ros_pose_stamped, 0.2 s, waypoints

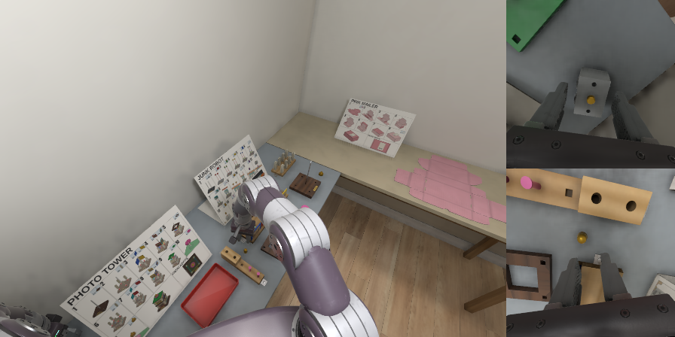R 497 -127 857, 0 0 -100, 50 87 0, 29. L 336 543 828, 0 -1 -100, 34 94 -1, 62. Base. Head -17 43. Camera 23 -22 1739, 70 -22 -69, -29 -96 0
right_pose: {position: {x: 0.4966, y: -0.1272, z: 0.8566}, orientation: {x: -0.258, y: -0.966, z: 0.001, w: 0.002}}
right_gripper: {position: 0.0290}
left_pose: {position: {x: 0.3362, y: 0.5425, z: 0.8281}, orientation: {x: -0.175, y: -0.985, z: 0.006, w: 0.001}}
left_gripper: {position: 0.0618}
base: {forward: 0.0000, left: 0.0000, turn_left: 0.000}
head: {pan: -0.299, tilt: 0.753}

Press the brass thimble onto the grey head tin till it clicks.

right_pose: {position: {x: 0.4964, y: -0.1273, z: 0.8567}, orientation: {x: -0.258, y: -0.966, z: 0.001, w: 0.002}}
left_pose: {position: {x: 0.3374, y: 0.5425, z: 0.8138}, orientation: {x: -0.170, y: -0.985, z: 0.003, w: 0.001}}
base: {forward: 0.0000, left: 0.0002, turn_left: 0.000}
head: {pan: -0.298, tilt: 0.753}
